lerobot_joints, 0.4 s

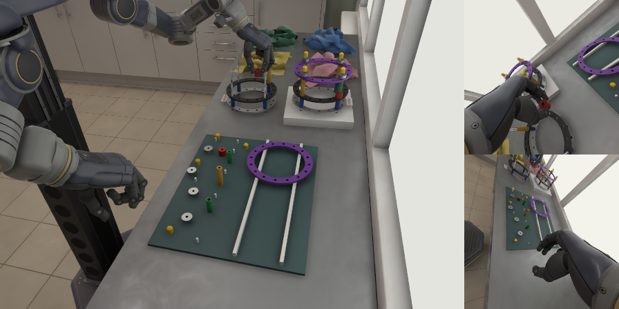R joints 88 65 -55 100 98 -102 -46, 368 -374 217, 0 0 -100, 57 82 0, 33, tips 14 23 125, 24 71 125, 6 71 126, -10 40 66, -21 39 59. L joints 67 61 -67 112 50 -87 26, 486 278 176, 0 0 -100, -100 4 0, 13, tips 14 -31 125, 24 -59 127, 6 -59 125, -10 -43 56, -22 -42 51. Torso joints 664. Base. Camera 675 -721 641, -22 76 -62, 97 24 -4
{"right_j1.pos": 88.0, "right_j2.pos": 65.2, "right_j3.pos": -55.0, "right_j4.pos": 100.0, "right_j5.pos": 98.2, "right_j6.pos": -102.2, "right_j7.pos": -45.7, "right_grip.pos": 34, "right_thumb_x.pos": 14.3, "right_thumb_y.pos": 23.0, "right_thumb_z.pos": 124.8, "right_index_x.pos": 24.1, "right_index_y.pos": 70.7, "right_index_z.pos": 125.3, "right_middle_x.pos": 6.4, "right_middle_y.pos": 70.5, "right_middle_z.pos": 125.8, "right_ring_x.pos": -9.8, "right_ring_y.pos": 40.1, "right_ring_z.pos": 66.0, "right_little_x.pos": -21.2, "right_little_y.pos": 38.8, "right_little_z.pos": 59.3, "left_j1.pos": 66.7, "left_j2.pos": 60.8, "left_j3.pos": -66.7, "left_j4.pos": 111.7, "left_j5.pos": 50.1, "left_j6.pos": -87.0, "left_j7.pos": 26.4, "left_grip.pos": 14, "left_thumb_x.pos": 14.0, "left_thumb_y.pos": -30.9, "left_thumb_z.pos": 124.6, "left_index_x.pos": 24.2, "left_index_y.pos": -59.2, "left_index_z.pos": 126.6, "left_middle_x.pos": 5.9, "left_middle_y.pos": -59.1, "left_middle_z.pos": 125.1, "left_ring_x.pos": -10.0, "left_ring_y.pos": -43.1, "left_ring_z.pos": 55.8, "left_little_x.pos": -21.8, "left_little_y.pos": -41.7, "left_little_z.pos": 50.7, "t1.pos": 664.3, "forward.pos": 0.0, "left.pos": 0.0, "turn_left.pos": 0.0}

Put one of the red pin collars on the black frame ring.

{"right_j1.pos": 88.0, "right_j2.pos": 65.2, "right_j3.pos": -55.0, "right_j4.pos": 100.0, "right_j5.pos": 98.2, "right_j6.pos": -102.3, "right_j7.pos": -45.6, "right_grip.pos": 34, "right_thumb_x.pos": 14.5, "right_thumb_y.pos": 22.5, "right_thumb_z.pos": 124.8, "right_index_x.pos": 24.0, "right_index_y.pos": 70.8, "right_index_z.pos": 125.3, "right_middle_x.pos": 6.3, "right_middle_y.pos": 71.1, "right_middle_z.pos": 125.7, "right_ring_x.pos": -9.9, "right_ring_y.pos": 40.7, "right_ring_z.pos": 65.3, "right_little_x.pos": -20.9, "right_little_y.pos": 38.8, "right_little_z.pos": 59.3, "left_j1.pos": 65.5, "left_j2.pos": 63.1, "left_j3.pos": -64.0, "left_j4.pos": 107.3, "left_j5.pos": 45.7, "left_j6.pos": -90.4, "left_j7.pos": 33.7, "left_grip.pos": 1, "left_thumb_x.pos": 16.0, "left_thumb_y.pos": -44.9, "left_thumb_z.pos": 120.7, "left_index_x.pos": 22.2, "left_index_y.pos": -49.4, "left_index_z.pos": 123.4, "left_middle_x.pos": 5.7, "left_middle_y.pos": -54.8, "left_middle_z.pos": 123.4, "left_ring_x.pos": -10.1, "left_ring_y.pos": -42.8, "left_ring_z.pos": 55.8, "left_little_x.pos": -21.2, "left_little_y.pos": -41.0, "left_little_z.pos": 51.2, "t1.pos": 664.2, "forward.pos": 0.0, "left.pos": 0.0, "turn_left.pos": 0.0}
